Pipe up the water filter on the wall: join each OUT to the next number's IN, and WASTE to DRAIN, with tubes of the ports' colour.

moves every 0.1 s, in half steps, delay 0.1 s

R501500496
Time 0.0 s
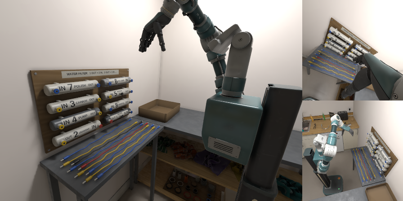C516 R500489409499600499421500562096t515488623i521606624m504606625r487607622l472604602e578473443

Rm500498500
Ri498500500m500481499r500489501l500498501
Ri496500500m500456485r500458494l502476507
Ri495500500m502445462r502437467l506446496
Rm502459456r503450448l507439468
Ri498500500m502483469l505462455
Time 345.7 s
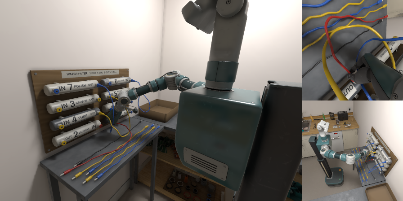C516 R443607472477566572456559432000t518537626i518549625m506545563r490543556l478542551e534527457

R493494504t499513494i501494496m500499505r500499502l501499504
R497494503t497496498i498512500m500501507r500498506l501498506
R501492499t497491499i498516501m500499509r500498508l501498506
R506486489499502501500t497490500i497517501m500499508r500499507l500499504
R515482478497504500500i497514500m500499506l500499503
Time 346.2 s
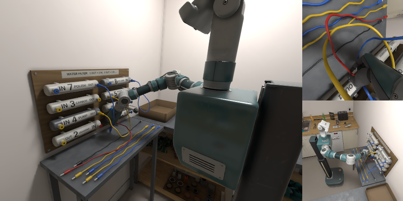C516 R443606472476566572456558432007t515530624i517560625m506544573r490540564l479539558e536526458

R522474476494510500500t500497500i497511500m500500504r500500502
R527464479489514500500t500501500i497509500
R537444484483516503500t500501500i497508501e544470511
R550426488480514505500i498506501m499498499e563464514
R560412490479512509500m499497497
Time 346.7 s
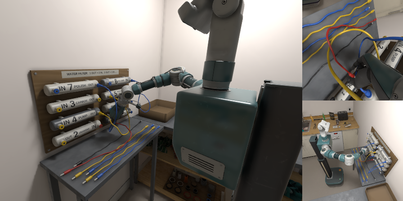C516 R450597468483572567448551432014t515528624i515568625m506546578r490540566l478539560e543521459

R565408490477512511500i499503500
R568408487477512511500i498502500m500497496
R570410480476514509500i498502501m500498497
R570414469477518508500i498502501m500498497e588486499
R570420460477522505500t501499500i500499500m500499498e581486494
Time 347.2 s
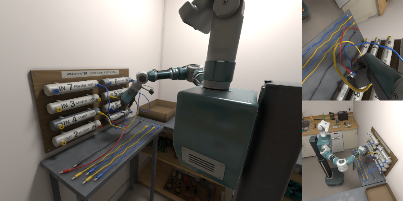C516 R468574463482583553435531430013t515529624i514570626m506543575r490540566l478539560e568516463

R567434452477526502500i501496499m500500499e569488491
R565446446477530500500i501496499m500501500
R556460443479532498500m500501500
R548470440480534497500
R539478440480534494500
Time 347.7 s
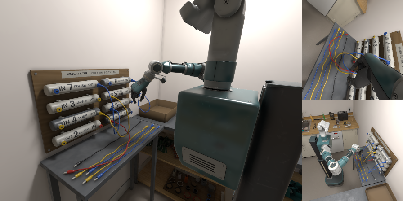C516 R485559449492592539418516445012t515528624i515566625m506543574r490540566l478539560e586513460

R534486440480532494500
R527494441480532494500
R522498442479534495500e509488495
R517506445480534497500
R511510445480532497500
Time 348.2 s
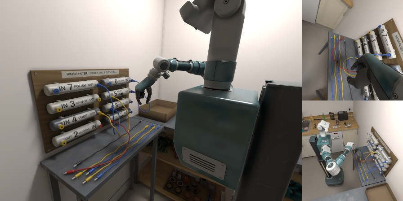C516 R493557434505598521405511470012t515528624i515566625m506543574r490540566l478539560e589510459

R504516446480532497500
R498520446479532498500
R491528447477532500500
R485532450477532500500
R478538451477532502500e469494502
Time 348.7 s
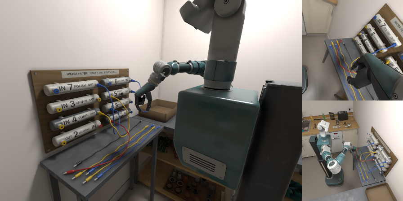C516 R493563419509600499400509496012t515528624i515566625m506543574r490540566l478539560e586508459

R474542453477532502500e463494502
R468544453476532504500
R464548454477532505500
R461552457479532507500
R457556458477530508500
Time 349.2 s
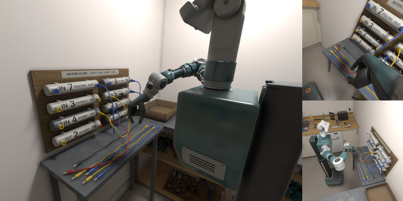C516 R484575407502597477403508523012t515528624i515566625m506543574r490540566l478539560e573507460

R454558458477530511500
R454558458479532509500
R455556462480530511500
R457552464481528512500
R467542468484526512500e453566501
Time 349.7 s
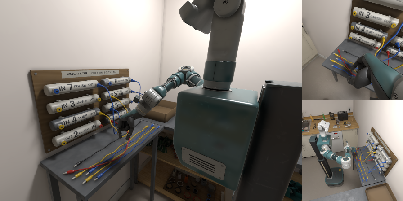C516 R471590396485590459412507547012t515528624i515566625m506543574r490540566l478539560e555519462

R477532470488524514500e462558498
R486520474493518513500
R492512477494512508500
R496506487497508506500
hold
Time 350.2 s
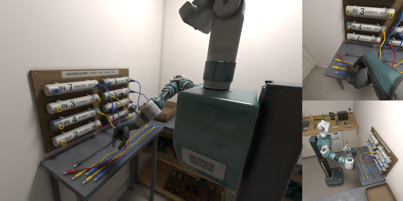C516 R465596390469584456421503561012t515528624i515566625m506543574r490540566l478539560e544534461

hold
hold
B498504500
B493516500
B487531500
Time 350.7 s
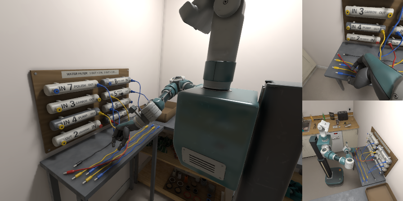C516 R465597389469584455421503562012t515528624i515566625m506543574r490540566l478539560e544535461

R499498487 B483543499
B481547499
B482543499
B487531500
B494514500
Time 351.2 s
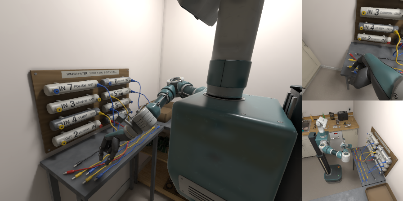C516 R458596365469584456421503562012t515528624i515566625m506543574r490540566l478539560e538535439

hold
hold
hold
hold
hold
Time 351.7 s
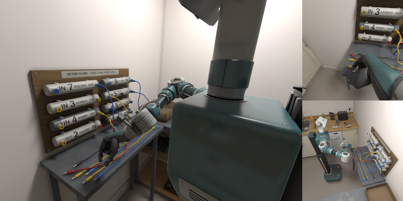C516 R459596365469584456421503562012t515528624i515566625m506543574r490540566l478539560e538535436

hold
hold
hold
hold
R490494504
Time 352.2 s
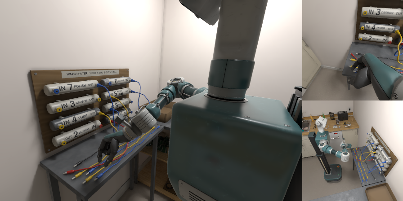C516 R458596364469584456421503562012t515528624i515566625m506543574r490540566l478539560e537535436

R477490511
R461498520499498499500
R447510529e490492496
R433520540e482496493
R424526545
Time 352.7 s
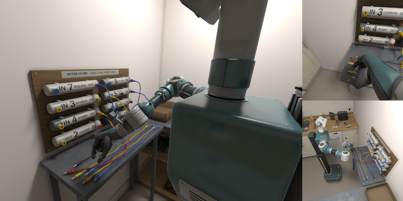C516 R449597370470584455421504561012t515528624i515566625m506543574r490540566l478539560e536533435

R420532549
R418532551e464506485
R420532549501500501500
R421528548
R433526543
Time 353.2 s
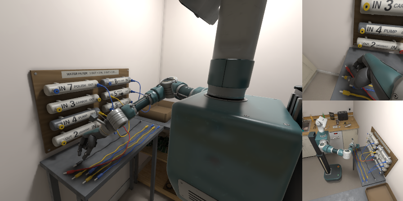C516 R427606384470584455420504560012t515528624i515566625m506543574r490540566l478539560e528534432

R443522533501502501500
R460526513e469510482
R476528498
R489518494
hold
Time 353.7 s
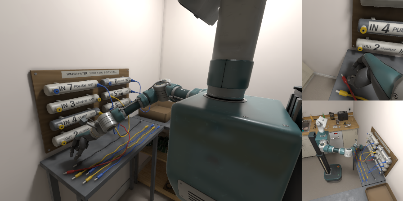C516 R416613390470584455421504561012t515528624i515566625m506543574r490540566l478539560e519537428

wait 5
R501500499
hold
hold
hold
R500502494501508499500
R500506492501514499500
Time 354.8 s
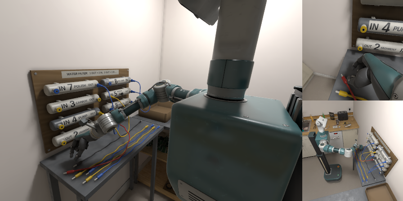C516 R416613390469584456421503561012t515528624i515566625m506543574r490540566l478539560e519538428

R502510487501520501500
R502512484501526501500
R503514483501532501500
R502516482503534500500
R502516482503536500500
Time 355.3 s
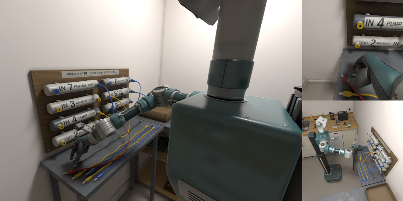C516 R416616388461584464435503576012t515528624i515566625m506543574r490540566l478539560e517546426

R500516480503538503500e467528471
R502518482503536503500
R502520482503532500500
R500524486503528500500
R499526487501522501500e482536473
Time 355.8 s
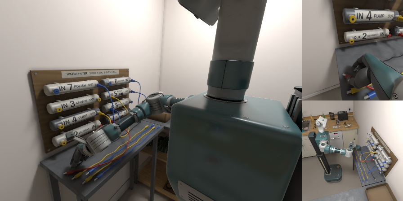C516 R415621385450584480463500593012t515528624i515566625m506543574r490540566l478539560e509554419

R500528492500512500500e496540482
R501526496e504536490
R501516499
hold
Rt499504499i500496499
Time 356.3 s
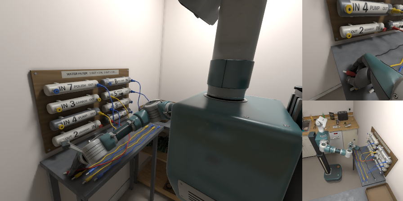C516 R415627384448584486473500596011t516528624i515566625m506543574r490540566l478539560e508562415

Rt500511497i501490497m500500497r500500497l501501498
Rt500516495i502485495
Rt500512497i501490497m500500497r500500497l501500497
Rt499504500i500497500m500500497r500500497l501500498
Rt499502500i500499500m500500497r500500497l500500498
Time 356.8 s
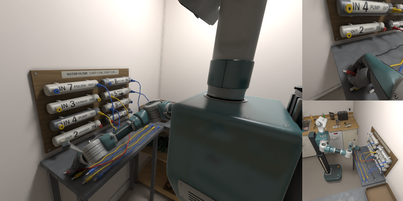C516 R415627384448584485473500596001t516535623i516559623m506543571r490540563l479540557e508562415

Rt499500500m500500497r500500497l500500498
Rt499502499i500497499m500500497r500500497l500500498
Rt499503499i501496499m500500497l500501498
Rt499505499i501495499m500500497r500501497l500501498
Rt499505498i501494498m500500497l500501498
Rt499507498i501493498m500501498l500501498
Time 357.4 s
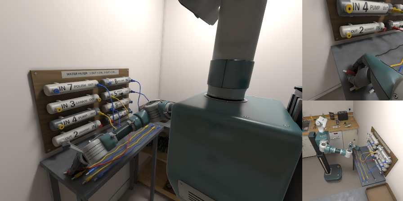C516 R415627384448584486473500596002t517535623i516560624m506544566r490540558l479540553e508562415

Ri501492498m500501498r500501499
Rt499506499i500494499m500501499l500501499
Rt500507498i501493498r499501499
Rr499501499
Rr499502499
